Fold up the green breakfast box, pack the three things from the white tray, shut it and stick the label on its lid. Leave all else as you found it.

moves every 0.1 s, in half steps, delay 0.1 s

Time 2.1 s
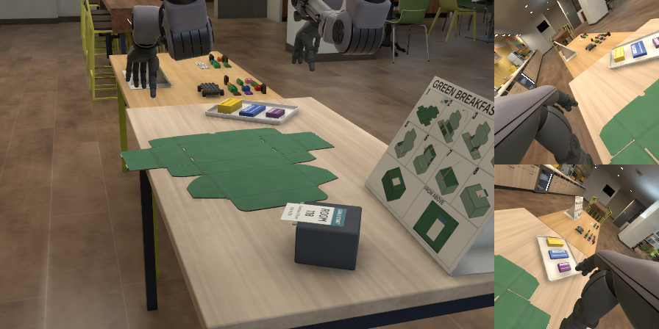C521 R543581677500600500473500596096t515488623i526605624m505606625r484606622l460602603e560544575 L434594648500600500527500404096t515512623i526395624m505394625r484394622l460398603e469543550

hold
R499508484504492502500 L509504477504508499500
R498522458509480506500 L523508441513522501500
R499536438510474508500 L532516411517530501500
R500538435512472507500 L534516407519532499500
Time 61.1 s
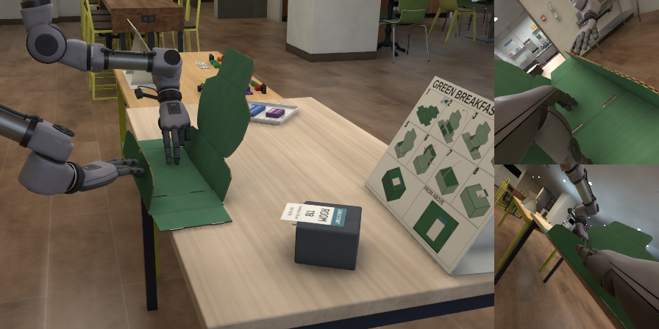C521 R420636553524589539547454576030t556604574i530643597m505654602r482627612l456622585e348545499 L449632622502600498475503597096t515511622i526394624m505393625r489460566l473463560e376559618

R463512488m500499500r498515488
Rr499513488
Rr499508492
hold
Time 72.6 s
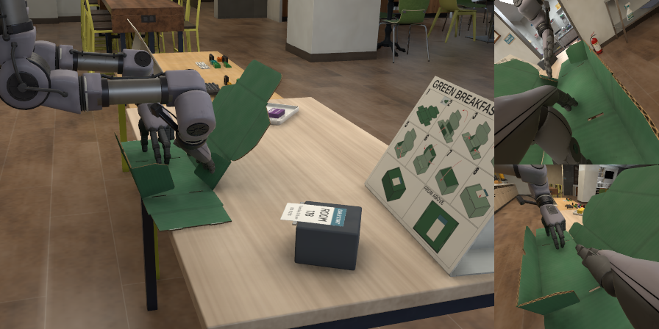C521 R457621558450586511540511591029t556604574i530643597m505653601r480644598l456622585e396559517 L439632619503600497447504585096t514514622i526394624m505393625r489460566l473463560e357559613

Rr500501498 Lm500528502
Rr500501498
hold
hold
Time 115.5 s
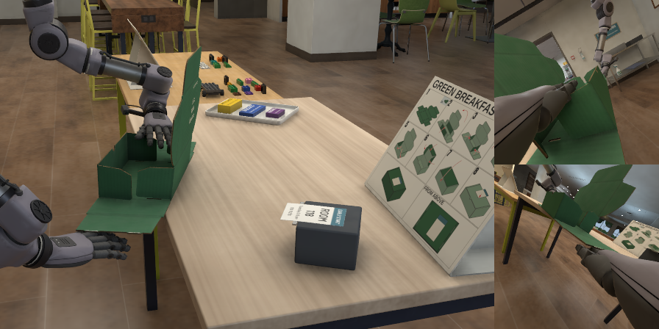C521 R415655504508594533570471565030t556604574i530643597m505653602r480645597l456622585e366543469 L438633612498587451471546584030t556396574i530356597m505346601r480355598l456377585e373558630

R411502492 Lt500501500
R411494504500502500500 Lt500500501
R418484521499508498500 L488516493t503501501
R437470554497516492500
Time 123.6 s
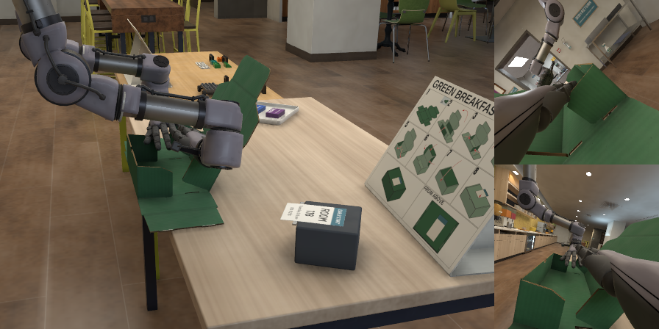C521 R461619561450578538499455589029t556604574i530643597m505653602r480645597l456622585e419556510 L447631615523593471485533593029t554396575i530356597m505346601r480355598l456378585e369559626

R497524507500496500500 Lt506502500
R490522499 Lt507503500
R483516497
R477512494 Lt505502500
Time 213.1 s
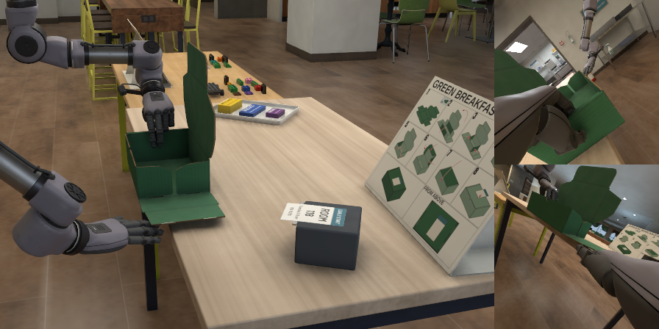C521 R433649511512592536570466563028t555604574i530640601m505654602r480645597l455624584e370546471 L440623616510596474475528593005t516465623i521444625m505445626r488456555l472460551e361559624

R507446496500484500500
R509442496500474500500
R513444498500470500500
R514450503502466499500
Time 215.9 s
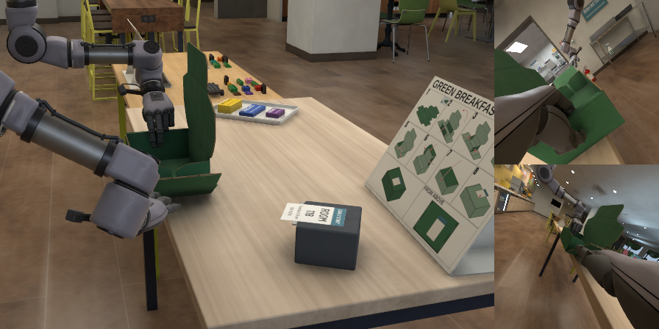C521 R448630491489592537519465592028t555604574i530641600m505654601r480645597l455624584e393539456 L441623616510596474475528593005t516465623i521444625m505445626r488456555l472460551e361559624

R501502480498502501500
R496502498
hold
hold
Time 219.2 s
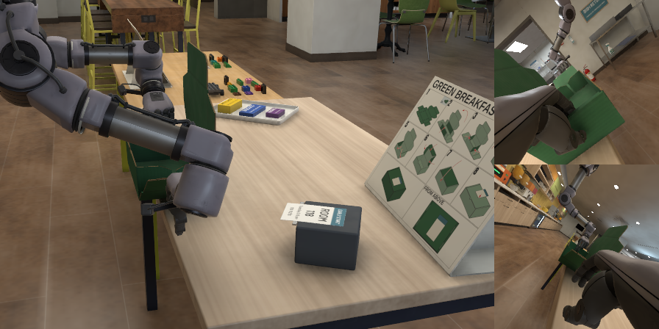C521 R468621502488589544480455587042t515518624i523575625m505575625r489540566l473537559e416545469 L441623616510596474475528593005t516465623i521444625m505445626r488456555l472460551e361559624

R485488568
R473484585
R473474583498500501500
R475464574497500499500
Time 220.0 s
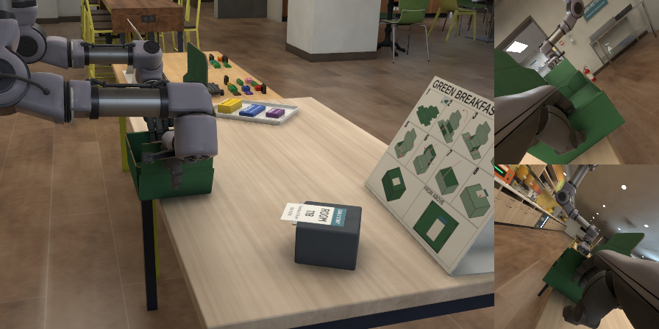C521 R462609532489590542475457587042t515518624i523575625m505575625r489540566l473537560e401552477 L441623616510596474475528593005t516465623i521445625m505445626r488456555l472460551e362559624

R477480566
R480490564497500499500
R479500562492500498500
R482510553492500498500
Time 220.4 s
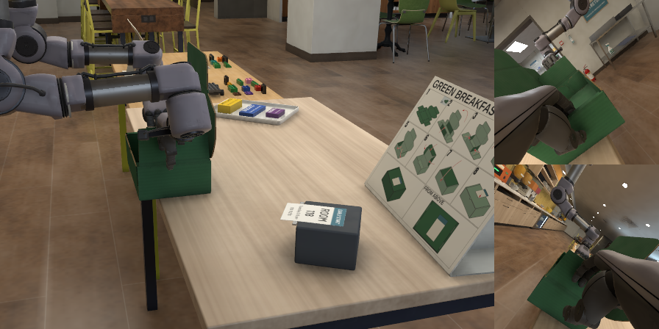C521 R457605547489591540476458587042t515518624i523575625m505575625r489540566l473537560e395556489 L441623616510596474475528593005t516465623i521445625m505445626r488456555l472460551e362559624

R487520538
R489526527m500502501
R490530521499500498500i500504501m500502501
R491530516497500499500i500505501
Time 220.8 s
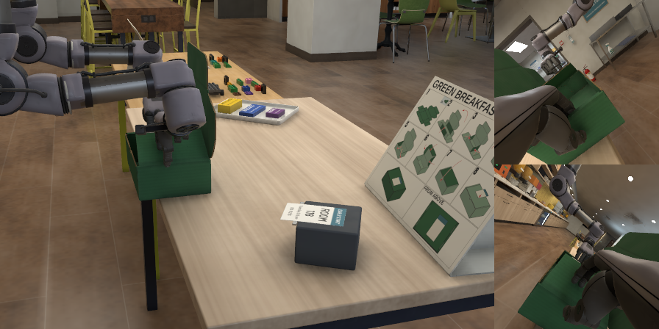C521 R455609556489592537475461589040t515518624i523572625m505574625r489540566l473537560e392559501 L441623616510596474475528593005t516465623i521445625m505445626r488456555l472460551e362559624

R494528509m500503501
R497522502497500499500
Ri500499500
R496504498497500499500
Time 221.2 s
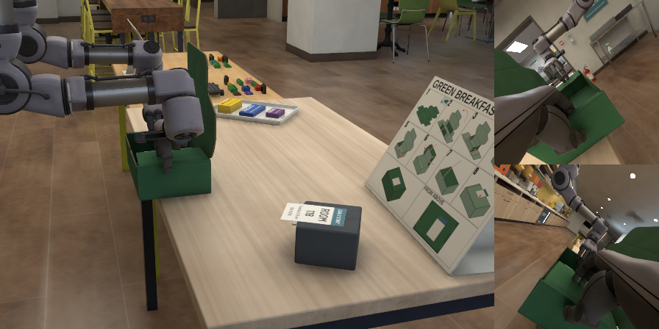C521 R454614559490593536475463589043t515518624i523577626m505576625r489540566l473537560e392559506 L441623616510596474475528593005t516465623i521445625m505445626r488456555l472460551e361559624

hold
hold
R496508498497500499500
R496518501492500498500m500500501
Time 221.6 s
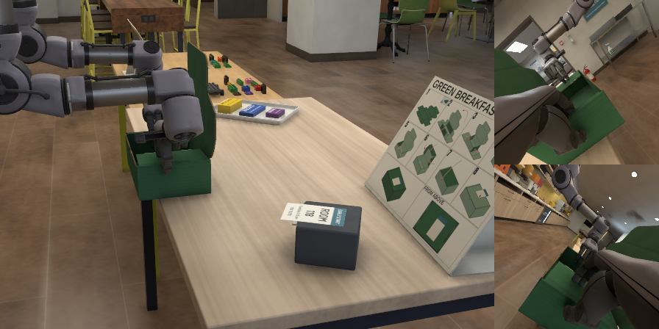C521 R454614559490593535475463590043t515518624i523576626m505577626r489540566l473537560e392559506 L441623616510596474475528593005t516465623i521445625m505445626r488456555l472460551e361559624

R498522504486500497500
R502518506479500494500m500499500
R504516507476500492500
R506514508473500492500i500499499m500498499
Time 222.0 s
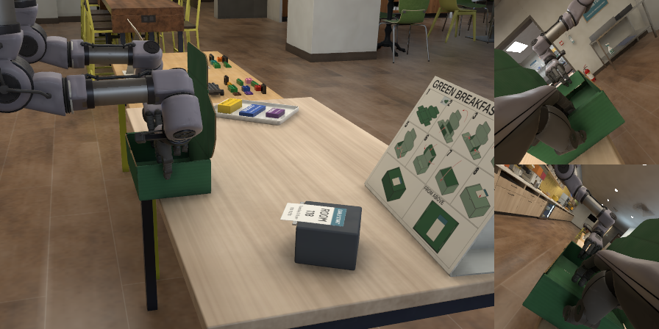C521 R454618560493596526474473593043t515518624i523576626m505577626r489540566l473537560e391559512 L441623616510596474475528593005t516465623i521445625m505445626r488456555l472460551e361559624

R503516505477500494500t500503500i500497499m500497499
R500516500485500496500t500508499i500495499m500495499r500500498l500501498
R499516496491500497500i500497500r500500497l500500498
R498518494492500498500r500500497l500500497
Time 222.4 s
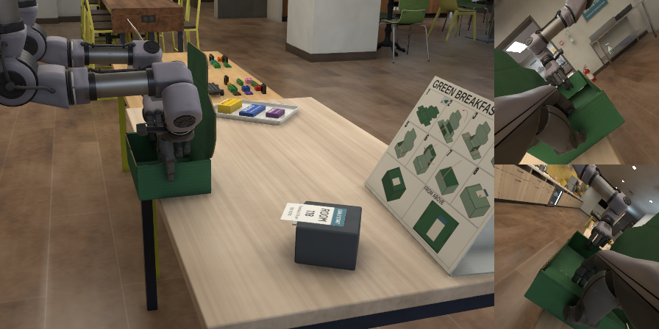C521 R456621561497599511473488596040t515519624i523573625m505575625r489540566l473538559e390559522 L441623616510596474475528593005t516465623i521445625m505445626r488456555l472460551e362559624

R498514497t501506499i500497500m500497499r500500497
Rt501506500i500496500m500497500r500500497l500501498
Rt501507499l500501498
R496504498t501509499i500496500m500497500r500501498
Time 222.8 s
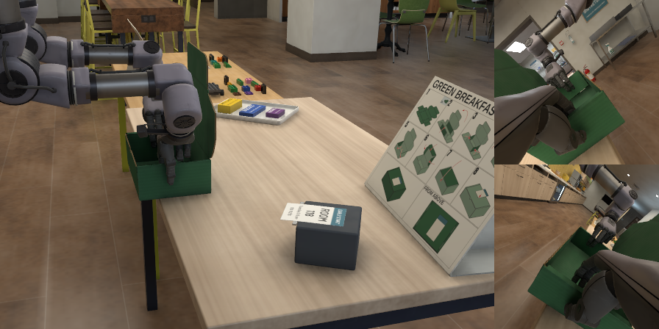C521 R456623561498600507473492596035t515522624i523571625m505572624r489540562l473538556e390559523 L441623616510596474475528593005t516465623i521445625m505445626r488456555l472460551e361559624

Rt501511498i500495499m500496499r500501498l500501498
R496504498t501512498i500494499m500495499r500501498l500501498
Rt501510498i500495499m500497499r500501497l500501498
Rt501508499i500497500m500498500l500501498
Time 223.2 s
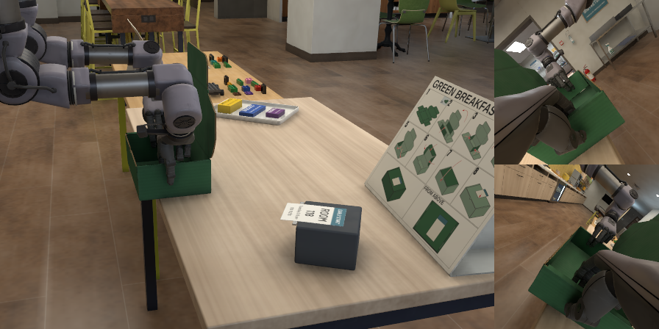C521 R456623560498600507473493596031t515523624i522569625m505570625r488541559l472539553e390559523 L441623616510596474475528593005t516465623i521445625m505445626r488456555l472460551e361559624

Rt500505499i500499500m500500501r500501498
Rr500501500
Rt501517496i500493498m500494498r500499502l500499501
R498502497500500500500t502518496i499492498l500499502
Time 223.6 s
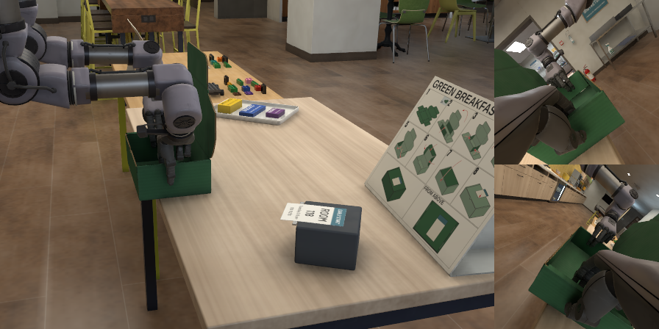C521 R456623560498600507473493596031t515523624i522569625m505570625r488543557l472540552e390559523 L441623616510596474475528593005t516465623i521445625m505445626r488456555l472460551e361559624

Rt502520495i499491498m500493497r500499502
R498500497t502520494i499492498m500494498
R499498498t502521494i499492498m500494499
R499498498t502521494m500495499
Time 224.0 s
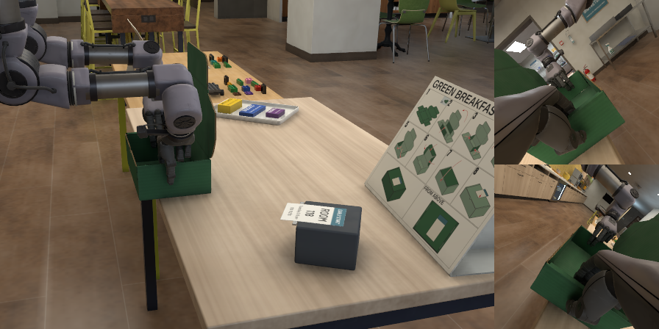C521 R456623559498600506473493596020t515529623i522563624m505564623r488542559l473539553e390559523 L441623616510596474475528593005t516465623i521445625m505445626r488456555l472460551e361559624

R499498498500500500500t502522493i500493498m500495499
R499498498t502524492i499492498m500494498
R499498498t503524491i499490497m500492497
R498498497t503526490i499489497m500491497
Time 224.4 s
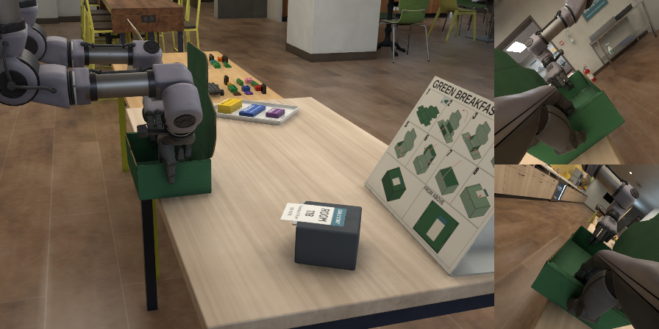C521 R456623559499600506473494596017t515531623i522562624m505563624r488542559l473539553e390559522 L441623616510596474475528593005t516465623i521445625m505445626r488456555l472460551e361559624

R499498496500500500500t503527490i499488497m500490497
R499498496t503527489i499487496r500500499
R500498493507500503500t503528488i499485495m500488495
R501498490519500507500t503529488l500500499
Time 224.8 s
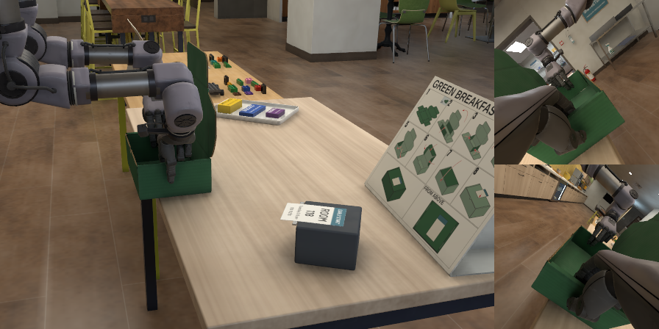C521 R457622559499600507473493596016t515532624i522562625m505563624r488542559l473539553e390559522 L441623616510596474475528593005t516465623i521445625m505445626r488456555l472460551e362559624

R501500490524500508500t504530487i499484494m500487495
R501500490527500508500t504532486i499483494m500486494
R501500490530500509500t504533485i499482494m500485494r500500499
R501498490527500508500
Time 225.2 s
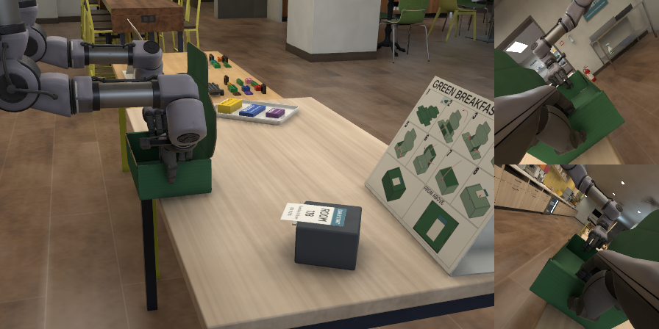C521 R457622558493597525473474593014t515533623i522562625m505562625r488542558l472539553e394560512 L441623616510596474475528593005t516465623i521445625m505445626r488456555l472460551e362559624

R501498490528500510500t505534483i499481492m500484492
R501500490528500510500
R501500490528500510500t505536483i498480491m500483491l500501499
R499500491528500510500
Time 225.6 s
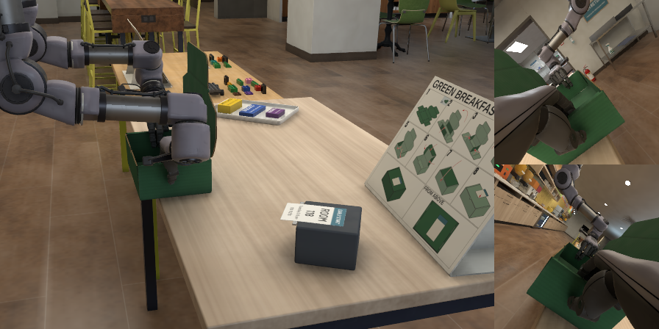C521 R457622557487589543475455586014t514533623i522562626m505562626r488543558l472539553e399559504 L441623616510596474475528593005t516465623i521445625m505445626r488456555l472460551e362559624

R498498494512502504500t506536481i498478490m500481489r500500499
R497498499488502496500
R496498501474500493500t506537481i498476489m500479488r500500498
R497498502471500493500t506537480m500478488
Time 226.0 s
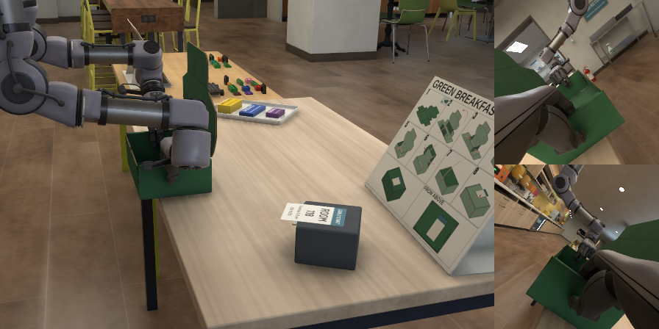C521 R457622557488589544476454585013t514535623i522563626m505563626r488543557l472540552e400559502 L441623616510596474475528593005t516465623i521445625m505445626r488456555l472460551e362559624

R496498501468500492500t507538479i498476489l500500499
R496498501468500492500
R497498499467500491500
R497500499467500491500
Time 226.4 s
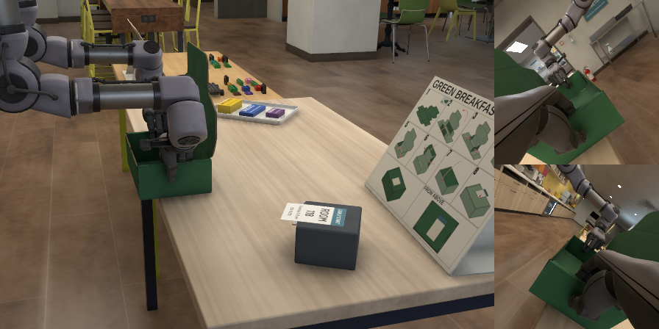C521 R457622558494597523474477594012t514534623i522561625m505561625r488543556l472540551e394559510 L441623616510596474475528593005t516465623i521445625m505445626r488456555l472460551e362559624

R498500497477500494500t507539478m500481490
hold
Rt507540478i498479491m500482491
hold
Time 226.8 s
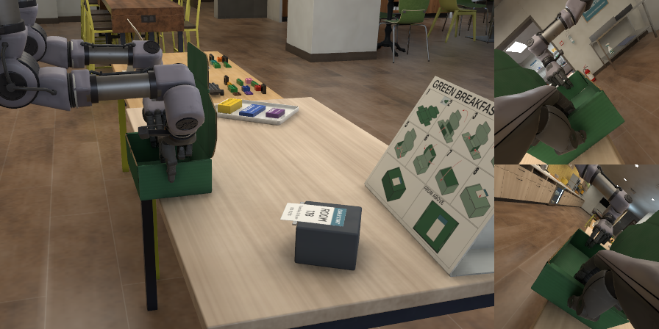C521 R457622558497599510473489596012t514533623i522560624m505561624r488543556l472540551e391559519 L441623616510596474475528593005t516465623i521444625m505445626r488456555l472460551e362559624

hold
R499502491506500501500
R501502490518498505500
R499500488524498508500
R499500488524500508500
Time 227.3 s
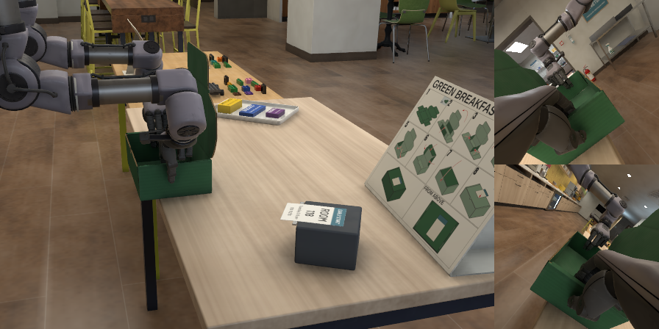C521 R457622558494598519473480594012t514534623i522561625m505561624r488543556l472540551e393559515 L441623616510596474475528593005t516465623i521444625m505445626r488456555l472460551e362559624

R499500491527502508500
R499500491529500507500
R500500493530500509500
R499500496528500510500t507537480i498477490m500480489
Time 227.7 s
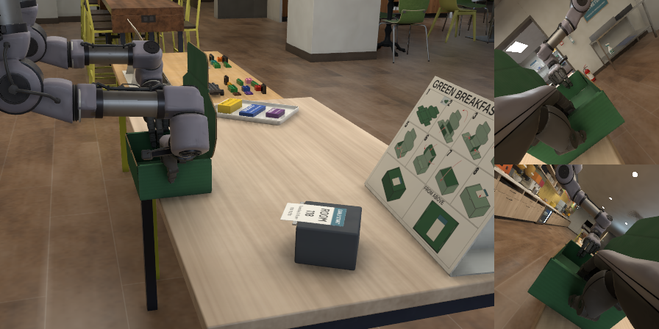C521 R457622557489592538474461588011t514536623i522561625m505562625r488543556l472540551e397559505 L441623616510596474475528593005t516465623i521444625m505445626r488456555l472460551e361559624

R496498498512500504500
R497498502491500497500
R496500505477500494500
R494500506474500493500
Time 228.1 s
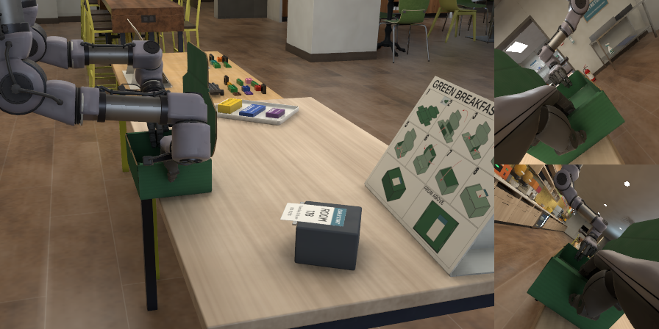C521 R457621557489591540475459587005t514538622i521558624m505558624r488542556l472540551e399559503 L441623616510596474475528593005t516465623i521445625m505445626r488456555l472460551e361559624

R493500504474500493500t507537480i498478490m500481490
R494502506471500493500
R493502507469500494500
R494502506469500494500t508537478
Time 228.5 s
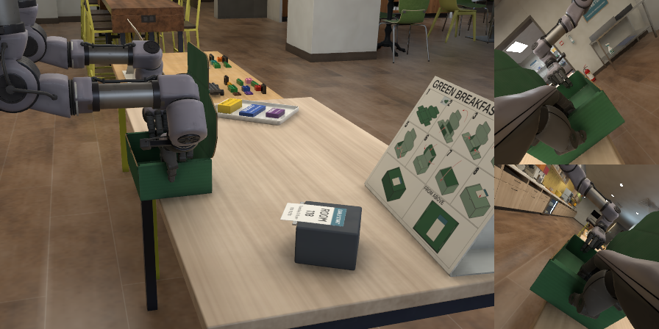C521 R457622557495598521473478594003t514538623i521556624m505556624r488542555l472540551e394559510 L441623616510596474475528593005t516465623i521445625m505445626r488456555l472460551e361559624

R495500503478500496500t508538478i498481491m500484491
hold
hold
R497506499497500499500
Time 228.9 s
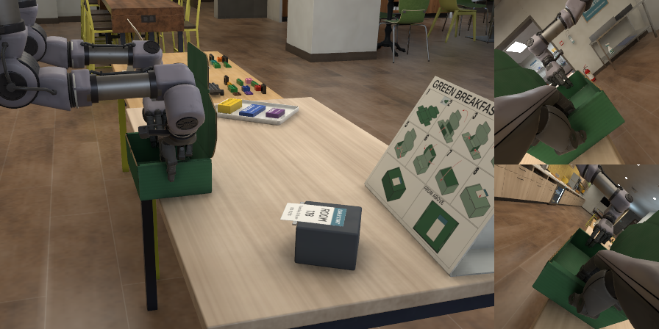C521 R457622557497600509473490596003t514537623i521555624m505556624r488543556l472540551e391559519 L441623616510596474475528593005t516465623i521445625m505445626r488456555l472460551e361559624

R497510499496500498500
R496514498494500499500
R496518498494500499500
Rt507538477m500483490
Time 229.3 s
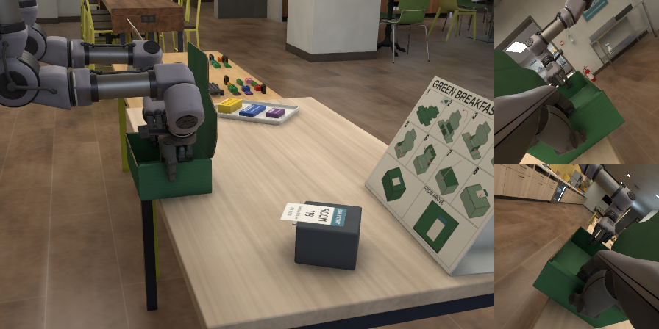C521 R457622557498600507473493596003t514538623i521555624m505556623r488543556l472540551e391559520 L441623616510596474475528593005t516465623i521445625m505445626r488456555l472460551e362559624

hold
hold
R496510498 L489518495
R496504498 L489512495
R496500498 L491504494
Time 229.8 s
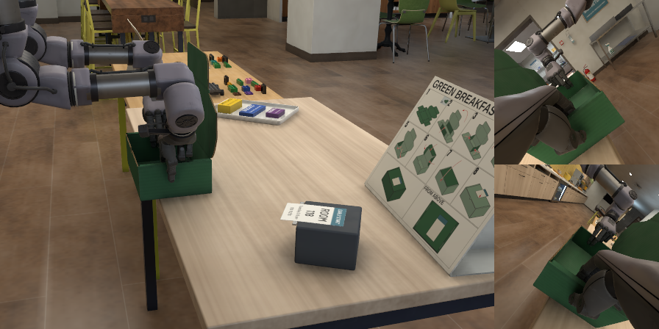C521 R457622557499600506472494596003t514538623i521556624m505556623r488543556l472540551e391559521 L441623616510596474474527593005t516465623i521444625m505445626r488456555l472460551e361559624

R496496498 L491498494
hold
R500496500
hold
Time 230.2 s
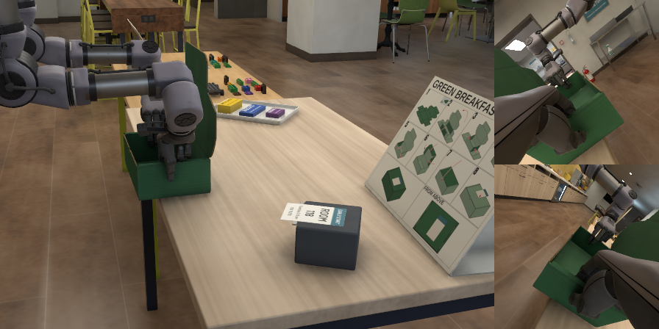C521 R457621557498600506473494596003t514538623i521556624m505556623r488543556l472540551e390559521 L439622615508596474474527593005t516465624i521445625m505445626r488456555l472460551e361560623

hold
R500502500 B501500500
B507500500
B518500500
B531500501
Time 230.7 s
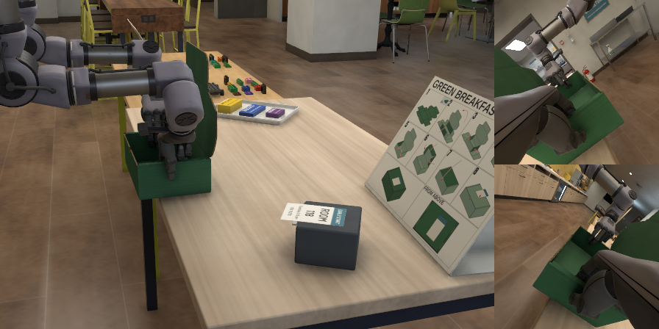C521 R457621557498600506473494596003t514538623i521556624m505556623r488543556l472540551e391559521 L440622615507596474474527593005t516465624i521445625m505445626r488456555l472460551e362559624

B543500501
B552500501
B558500501
B561500501
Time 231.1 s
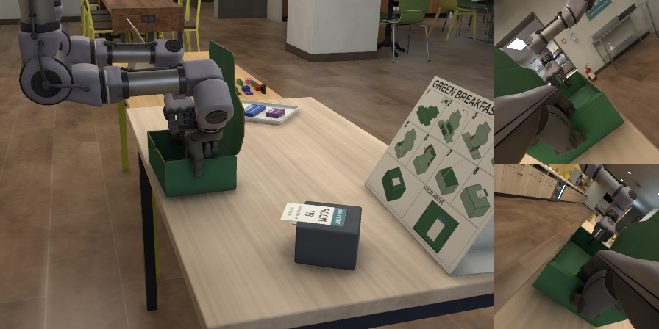C521 R475621562498600506472494596003t514538623i521556624m505556623r488543556l472540551e408559526 L457622620508596474474527593005t516465624i521445625m505445626r488456555l472460551e379559628

B562500501
B560500500
L500500500 B554500500
B546500501
